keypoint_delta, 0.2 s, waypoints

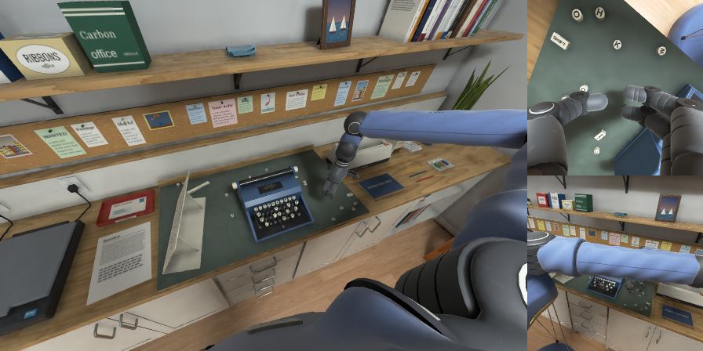R 325 700 586, -1 100 -1, -63 -1 -78, 19, tips 0 -22 159, 15 20 160, -15 20 160. Base. Head -20 45. Camera 798, 0 71 70, 100 0 0

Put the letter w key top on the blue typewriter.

R538514477516499491489499509t500500500i500500501m500499500 B500500500 E500500
